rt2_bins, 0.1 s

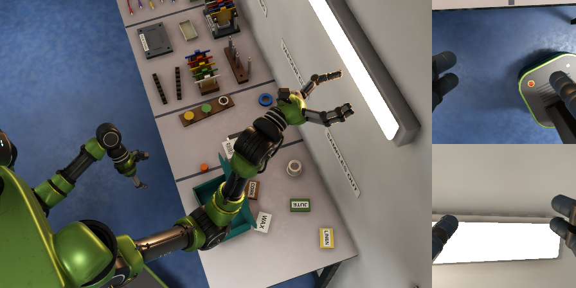R 729 -385 1705, 72 -58 38, -67 -73 14, 89, tips 0 -54 145, 12 52 146, -12 52 146. L 414 128 1023, 30 -7 -95, -56 -82 -11, 88, tips 0 53 145, 12 -52 146, -12 -52 146. Base. Camera 93 -665 2707, 31 35 -88, 69 -72 -5

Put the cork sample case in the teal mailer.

0 129 124 103 139 141 130 76 128 128 128 128 128 128 128 128 128 128 128 128 128 128 128 75 128 128 128 128 128 128 128 128 128 128 128 128
